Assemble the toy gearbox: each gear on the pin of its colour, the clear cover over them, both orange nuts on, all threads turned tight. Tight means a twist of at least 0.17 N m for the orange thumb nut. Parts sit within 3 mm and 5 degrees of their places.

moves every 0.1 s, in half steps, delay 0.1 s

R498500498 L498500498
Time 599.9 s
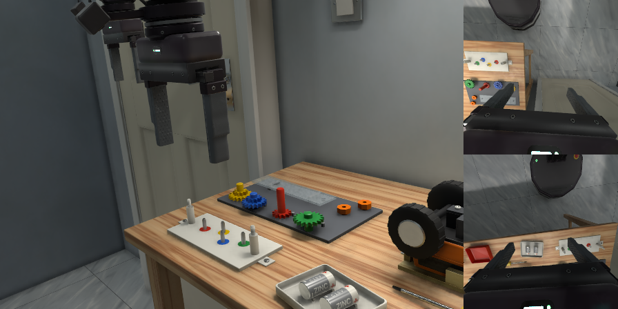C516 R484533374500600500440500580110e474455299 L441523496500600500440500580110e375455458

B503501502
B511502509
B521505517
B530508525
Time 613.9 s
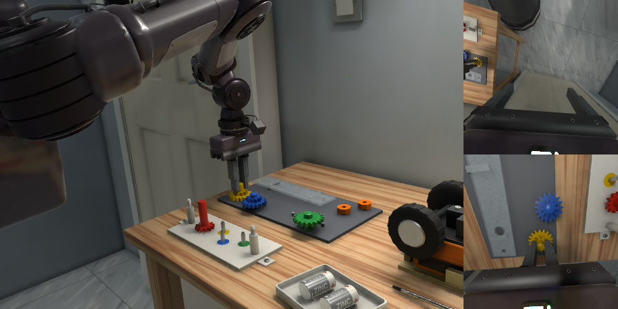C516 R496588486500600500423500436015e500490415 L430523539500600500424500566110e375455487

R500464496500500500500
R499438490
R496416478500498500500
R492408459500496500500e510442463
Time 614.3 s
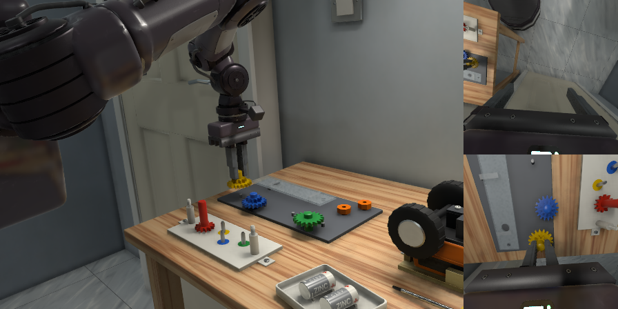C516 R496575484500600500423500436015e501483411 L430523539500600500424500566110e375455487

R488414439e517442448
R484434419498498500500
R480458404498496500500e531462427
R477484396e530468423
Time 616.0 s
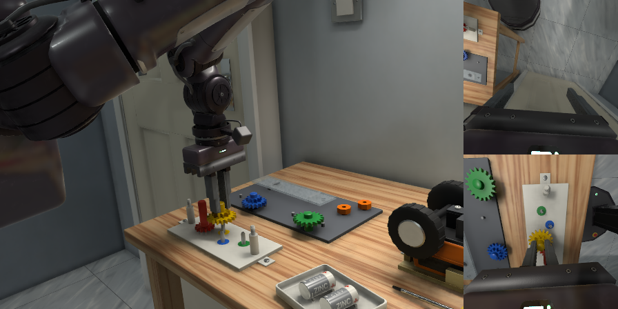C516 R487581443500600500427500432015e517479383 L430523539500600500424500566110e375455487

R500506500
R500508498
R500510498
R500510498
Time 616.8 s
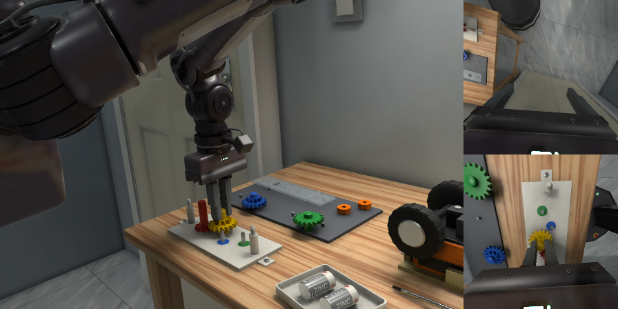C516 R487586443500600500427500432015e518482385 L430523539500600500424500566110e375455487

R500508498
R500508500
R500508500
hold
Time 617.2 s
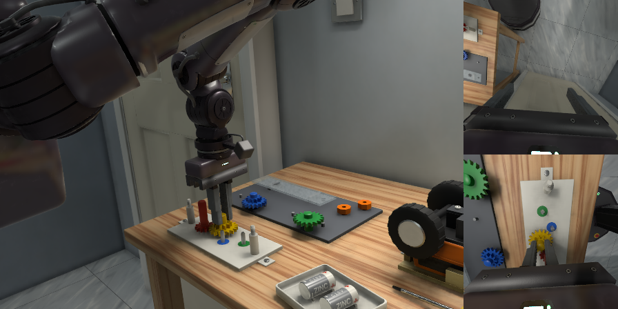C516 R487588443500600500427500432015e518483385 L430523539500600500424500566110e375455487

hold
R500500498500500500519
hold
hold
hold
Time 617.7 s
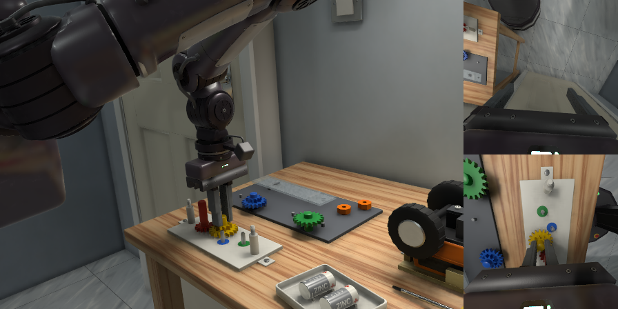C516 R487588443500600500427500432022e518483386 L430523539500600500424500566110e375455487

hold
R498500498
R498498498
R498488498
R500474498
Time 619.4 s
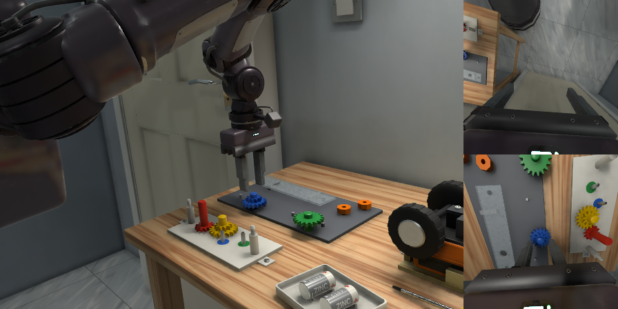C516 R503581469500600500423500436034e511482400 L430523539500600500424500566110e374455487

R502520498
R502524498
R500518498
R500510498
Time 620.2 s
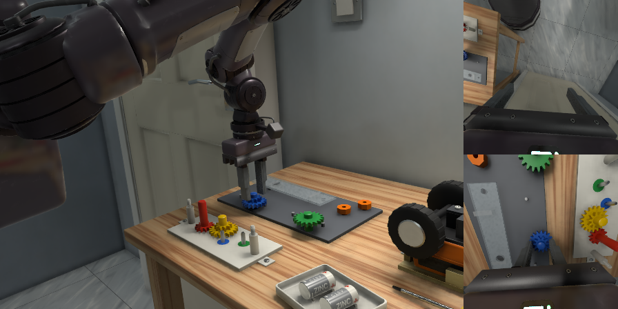C516 R503586469500600500423500436034e511485401 L430523539500600500424500566110e374455487

hold
hold
hold
hold
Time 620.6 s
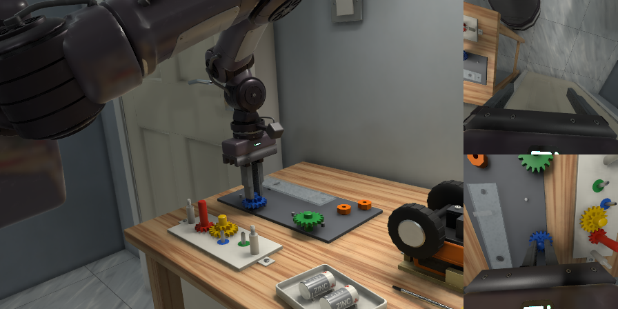C516 R503586469500600500423500436014e511485401 L430523539500600500424500566110e374455487

R500496498
R500484498500500500495
R498466498
R495440492
R492418485500502502500e494456479
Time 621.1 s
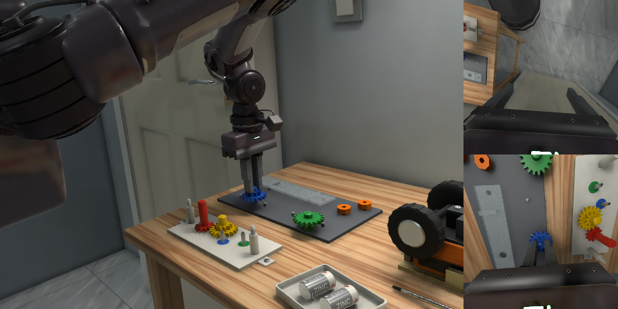C516 R503579468500600500423500436014e511482399 L430523539500600500424500566110e374455487

R487410467
R479414452500502500500
R469432433
R464454419e507466435
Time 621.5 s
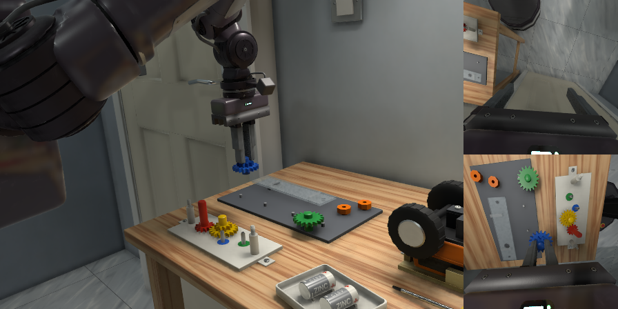C516 R499561459500600501422501438014e512472387 L430523539500600500424500566110e374455487

R461484412500502500500e505470435
R456510408e514492440
R461542417498502502500e522516458
R469564433e524532477
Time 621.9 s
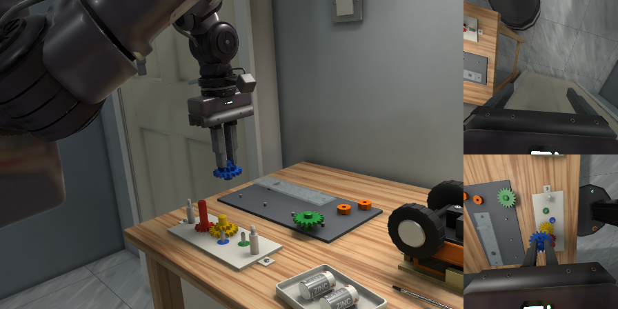C516 R490563440500600501421501439014e515470373 L430523539500600500424500566110e375455487

R479572454498502500500e524544498
R487570473500502500500e519542508
R493552487
R497530494
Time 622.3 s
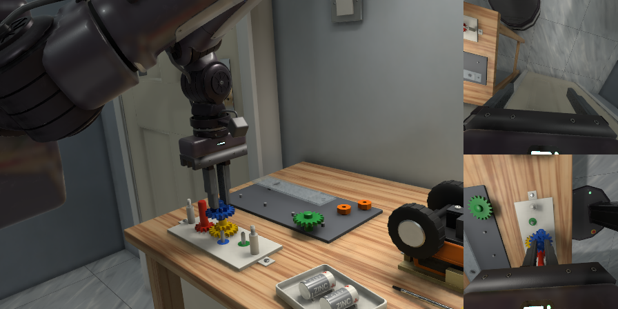C516 R487578433500600500420500440014e519478373 L431523539500600500424500566110e375455487

R498512498
hold
hold
hold
R502502498
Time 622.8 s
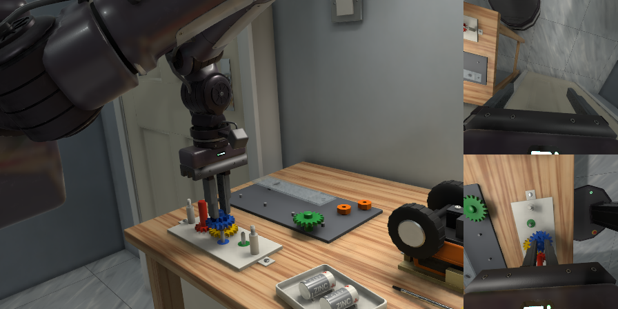C516 R487579433500600500420500439014e520478374 L430523539500600500424500566110e375455487

R502506500
R502508500
R500510498
R498510498
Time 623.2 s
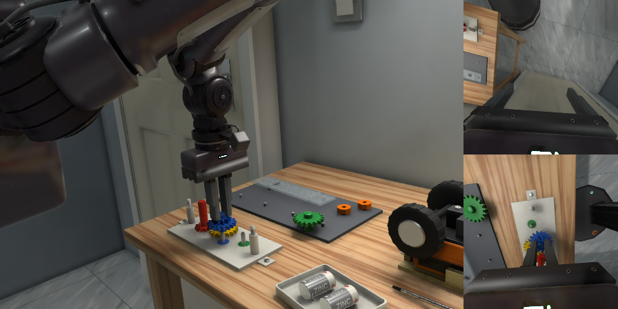C516 R487581433500600500420500439014e520479375 L430523539500600500424500566110e375455487

R500510498
R500510498
R500510498
R500508500
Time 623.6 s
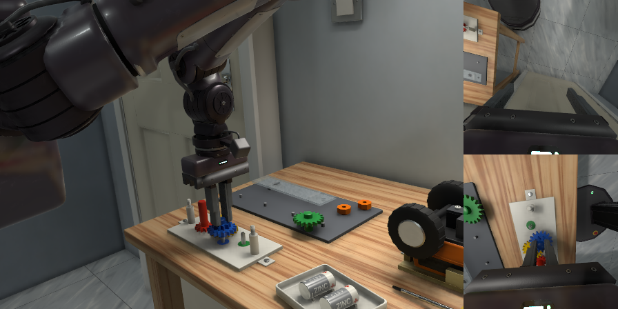C516 R487584433500600500420500439014e520481375 L430523539500600500424500566110e375455487

R500508500
R500510498
R500510498
R500508498
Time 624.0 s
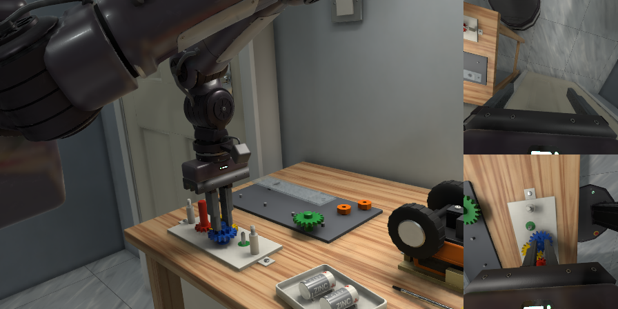C516 R487586433500600500420500439014e521482376 L430523539500600500424500566110e375455487

hold
hold
R500498498
hold
hold
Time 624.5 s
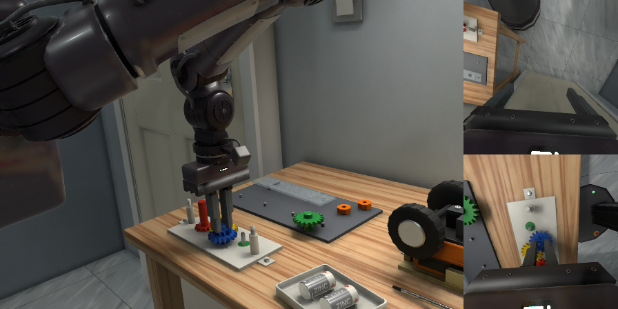C516 R487586433500600500420500439014e521482376 L430523539500600500424500566110e375455487

hold
R500498498500500500520
hold
hold
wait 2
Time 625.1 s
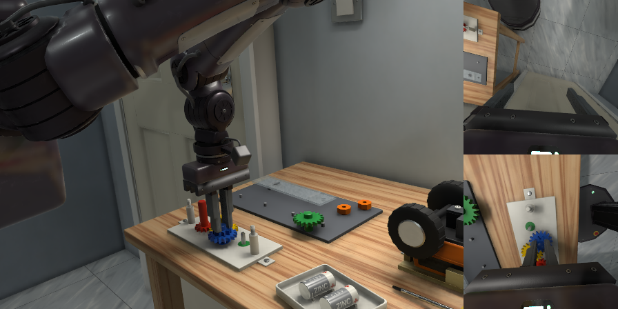C516 R487586433500600500420500439021e521482376 L430523539500600500424500566110e375455487

hold
R498496498
R500484500
R514472501
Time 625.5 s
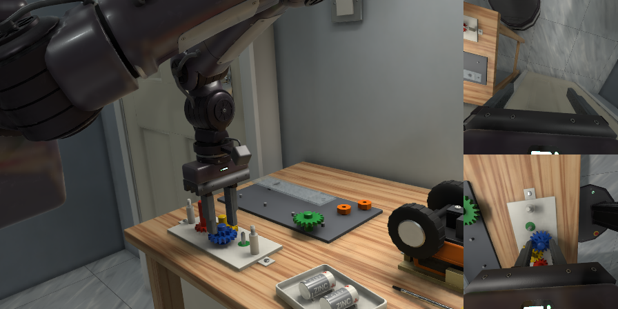C516 R487586433500600500420500439034e520482376 L430523539500600500424500566110e375455487

R545468504500498500500
R573470507
R589478509500498500500
R596486510e500496484
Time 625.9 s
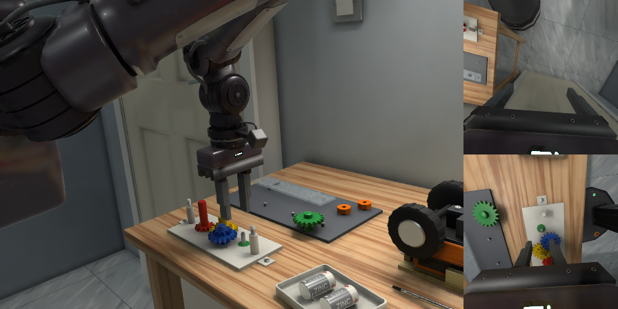C516 R499579434500600500421500439034e521480369 L430523539500600500424500566110e375455487

R597492508500496498500e499496494
R591498509e500502502
R579504508e506516503
R559510506500498500500e509526507
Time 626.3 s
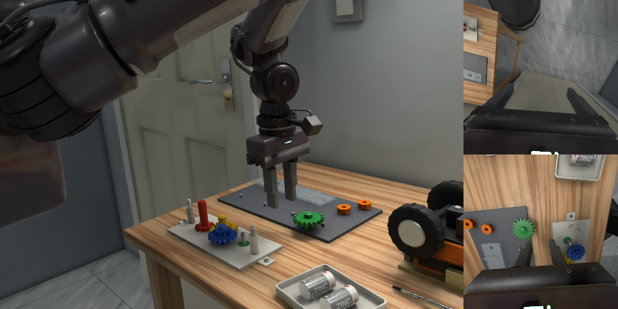C516 R520578437500600500422500437034e522481368 L430523539500600500424500566110e375455487

R534514503
R516512500
R504506500
hold
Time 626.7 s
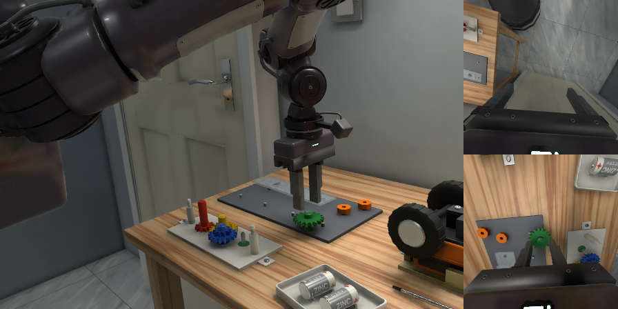C516 R527581438499600500423499436034e522484369 L431523539500600500424500566110e375455487

hold
hold
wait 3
R496498498
hold
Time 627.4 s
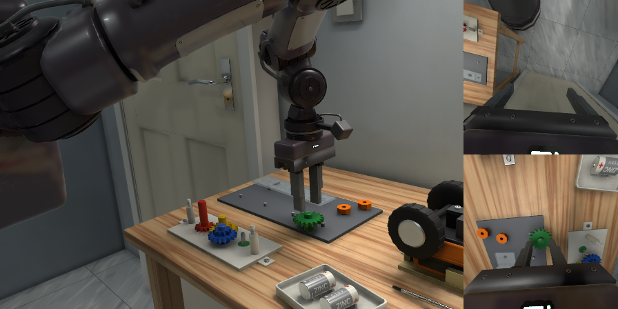C516 R527581438500600500423500436034e522484369 L430523539500600500424500566110e375455487

hold
R500510500
R500520500
R500522498
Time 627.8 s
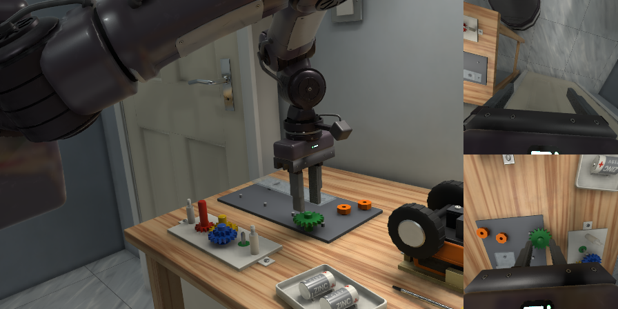C516 R527583438500600500423500436034e523485369 L430523539500600500424500566110e375455487

R500518498e505518508
R498510498e504516504
hold
hold
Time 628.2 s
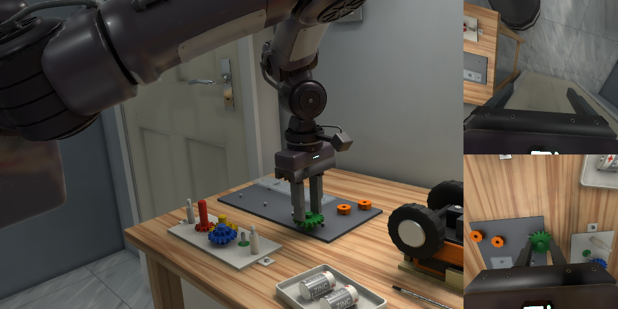C516 R527586438500600500423500436034e523487369 L430523539500600500424500566110e375455487

R498498498500500500476
hold
hold
hold
hold
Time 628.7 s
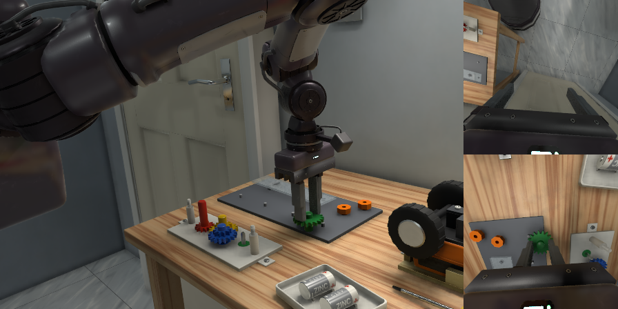C516 R527586438500600500423500436016e523487369 L430523539500600500424500566110e375455487

hold
R500496500
R500484500500500500495
R492470497
R463462490502496500500
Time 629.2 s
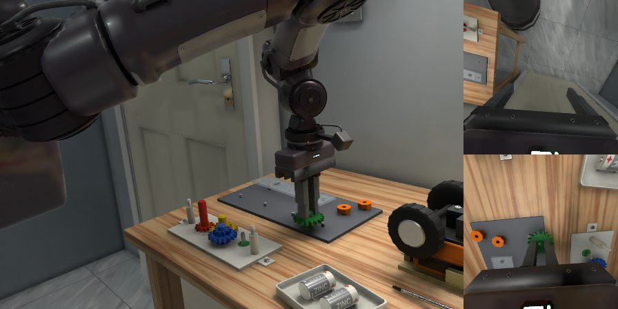C516 R527584438499600500423499436014e523486369 L431523539500600500424500566110e375455487

R432464481500494498500
R411474473500492500500
R403484472500492500500e497488492
R409494475500494500500e496490504
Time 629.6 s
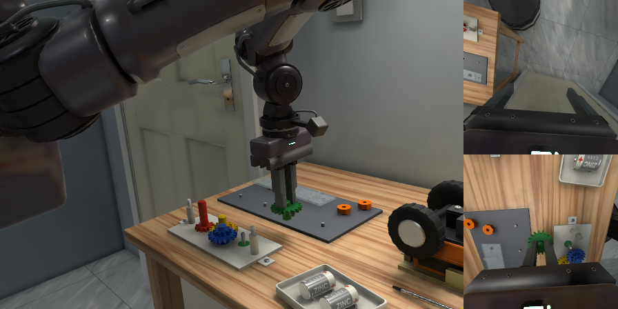C516 R511578434500600500426500433014e523483364 L430523539500600500424500566110e375455487

R422502480498494502500
R448508485498494502500
R473512491
R487508495
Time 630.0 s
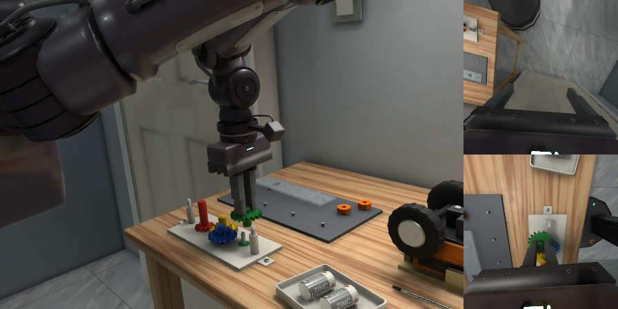C516 R497579430500600500429500430014e523483366 L430523539500600500424500566110e375455487

hold
hold
hold
R500502498
R500506498
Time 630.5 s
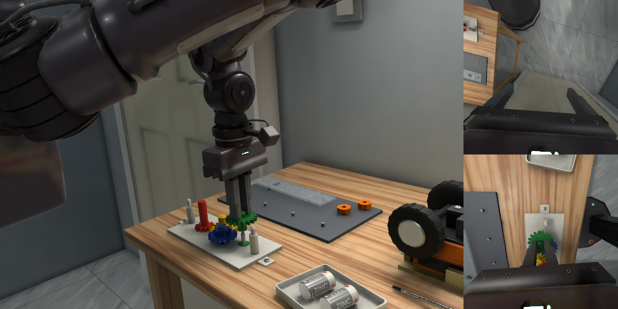C516 R496579430500600500429500430014e523484366 L430523539500600500424500566110e375455487

R498510498
R498510498
R498510498
R498510500502500500500
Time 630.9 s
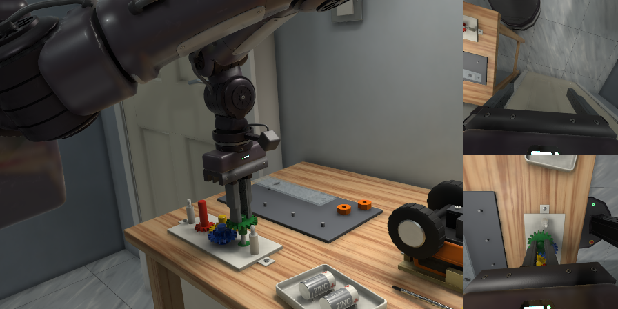C516 R496582430500600500429500430014e523485367 L430523539500600500424500566110e375455487

R500508500
R500508498
R498510498
R498510498
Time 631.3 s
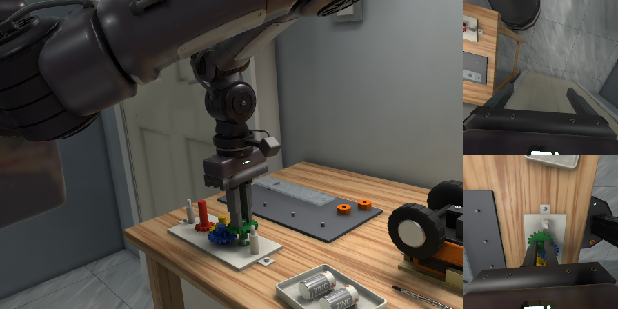C516 R496584430500600500429500430014e523486367 L430523539500600500424500566110e375455487

R500510498
R500510498
R498506498
hold
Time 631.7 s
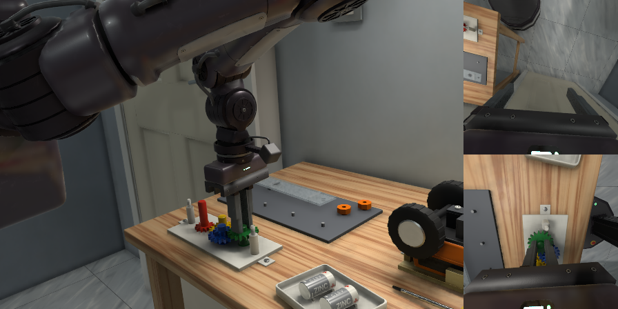C516 R496586430500600500429500430014e524487368 L430523539500600500424500566110e375455487

R498502498
hold
hold
R500498498
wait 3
R498500498500500500520
hold
hold
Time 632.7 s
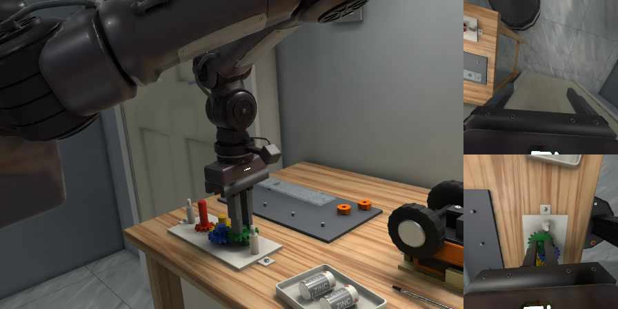C516 R496586430500600500429500430014e524487367 L430523539500600500424500566110e375455487

hold
hold
hold
R500494500
R500482500
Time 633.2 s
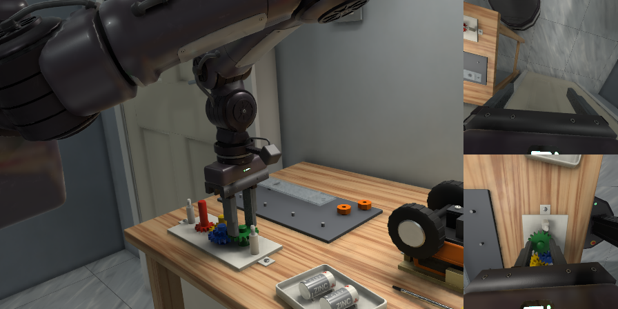C516 R496586430500600500429500430034e524487367 L430523539500600500424500566110e375455487

R505472510500502500538
R518468536500504500500
R533472563500504500500
R542480578500506500500
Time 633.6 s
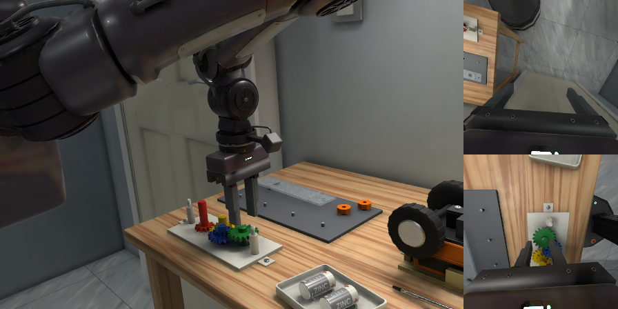C516 R499581435500600500428500431036e522485372 L430523539500600500424500566110e375455487

R545488582500506498500e483492568
R545492582500506498500e477494573
R545496584500506500500e475502575
R545500584502506500500e473510575
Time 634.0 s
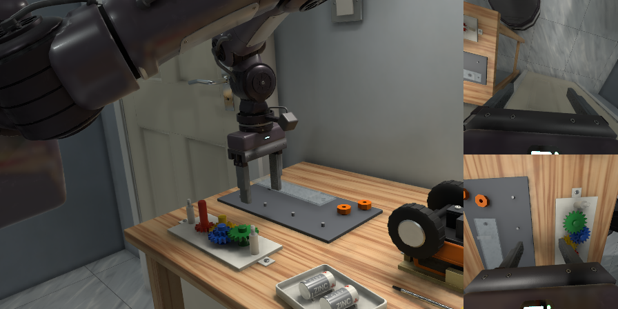C516 R509578454500600499425499434072e518484387 L430523539500600500424500566110e375455487

R545504584502506500500e468518580
R546510582502508498500e460524584
R544514576502506498500
R535518565502504500500
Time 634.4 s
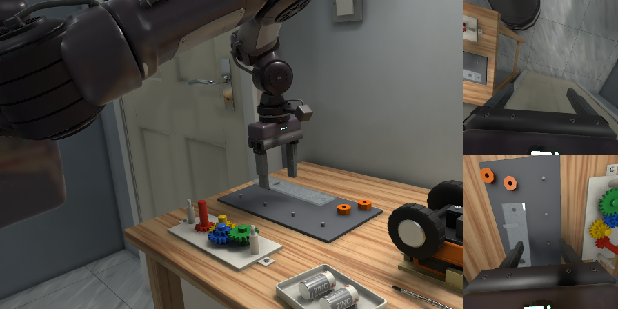C516 R519580473500600500421500438072e510488404 L430523539500600500424500566110e374455487

R527520546500504500500
R517520524500504498500
R507514507
R502506498
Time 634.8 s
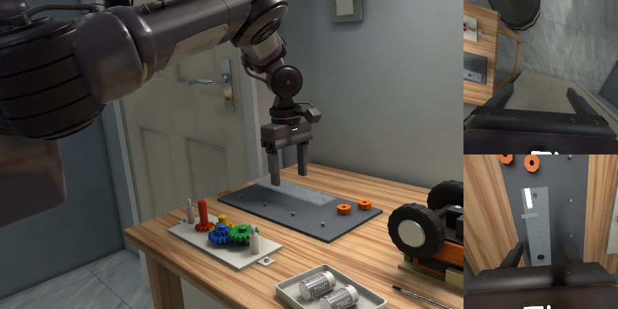C516 R524585482500600499420499440072e504494412 L430523539500600500424500566110e374455487

hold
R500500496
hold
R500504496
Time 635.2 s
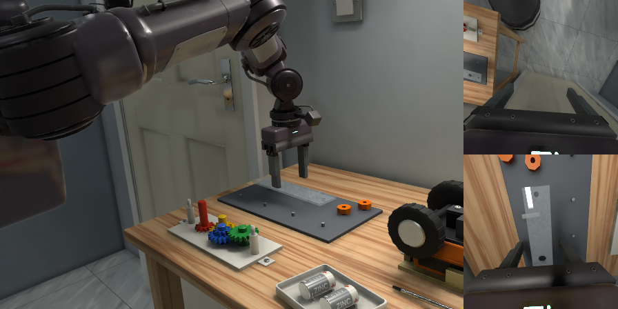C516 R525585482500600500420500440072e504494412 L430523539500600500424500566110e374455487

R500514496
R500522496
R500524496
R500518496
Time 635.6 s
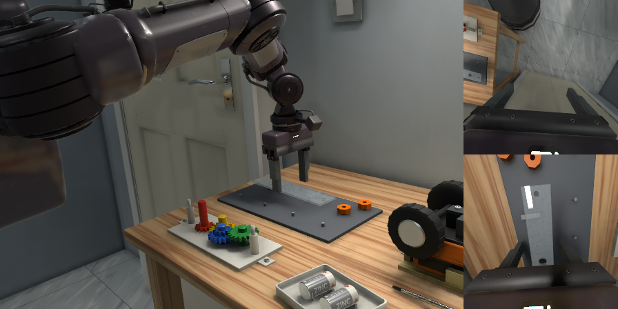C516 R525589482500600500420500440072e504496413 L430523539500600500424500566110e374455487

R500508496
R500500496
R500498496502500500474
hold
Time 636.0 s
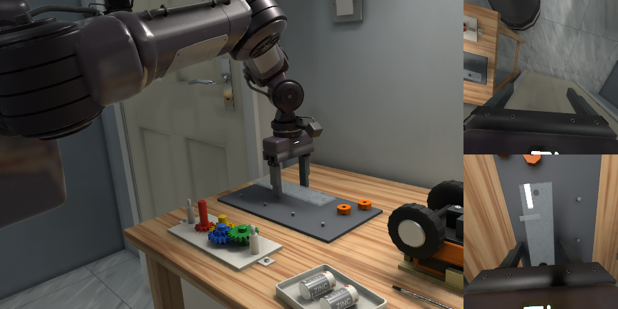C516 R525591482500600500420500440072e505497413 L430523539500600500424500566110e374455487

hold
hold
hold
hold
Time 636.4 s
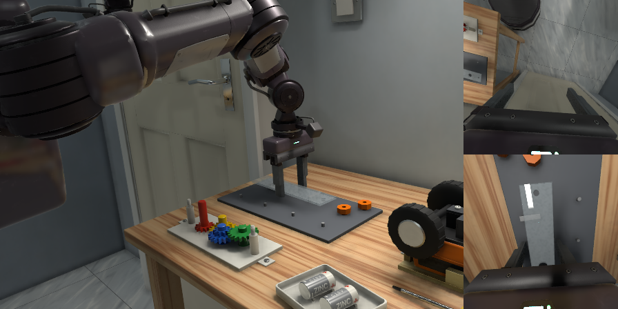C516 R525591482500600500420500440051e505497412 L430523539500600500424500566110e374455487

hold
R497488494500500500495
R495474492
R482460478
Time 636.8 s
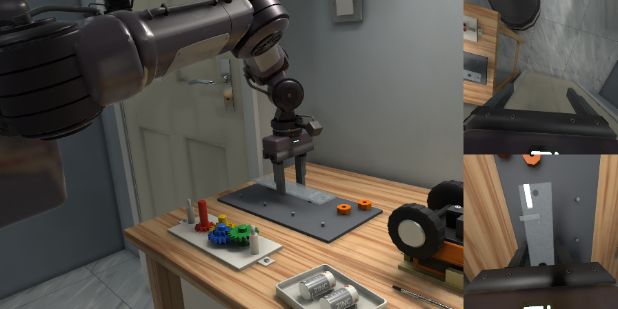C516 R524588482500600500420500440050e505495412 L430523539500600500424500566110e374455487

R464452457
R450452441500498500500e531454445
R441462430
R436470428498498502500
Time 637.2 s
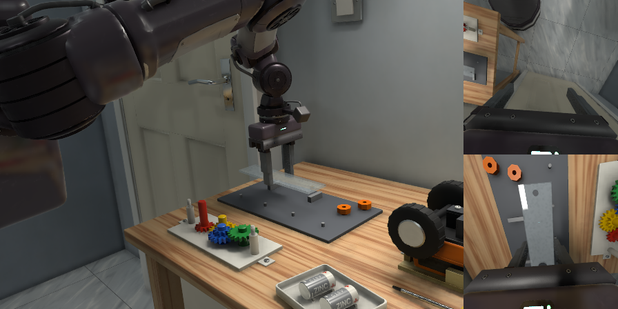C516 R514579470501600501420501439050e513486398 L430523539500600500424500566110e374455487

R436476428498496502500
R436482428
R434484426500498500500e517490452
R434490426500498500500e510484459
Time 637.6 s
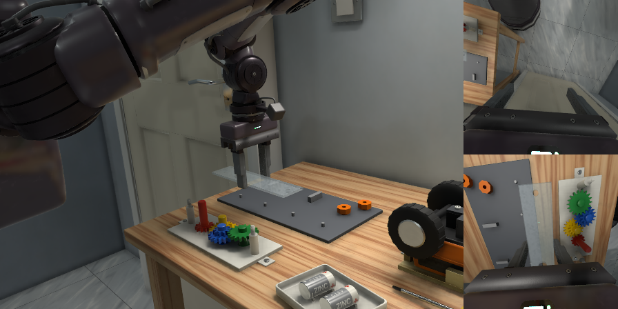C516 R500575455500600501422501438050e518483386 L430523539500600500424500566110e375455487

R434494426e502474464
R441502434498498502500e501484474
R452510447e504500483
R468516465
